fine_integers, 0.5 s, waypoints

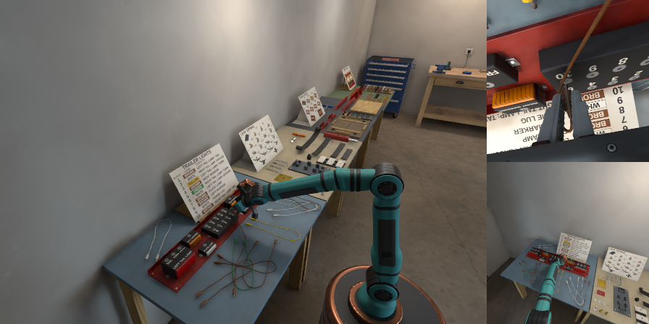R 788 -300 892, 59 -40 -70, 57 82 2, 11. Base. Camera 760 895 1859, -3 -87 -49, -100 4 -1
78786,-30011,89204,7194,22476,-2822,1090,0,0,0

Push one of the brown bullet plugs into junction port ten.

78879,-30199,89307,7253,22372,-2749,11,1,0,1
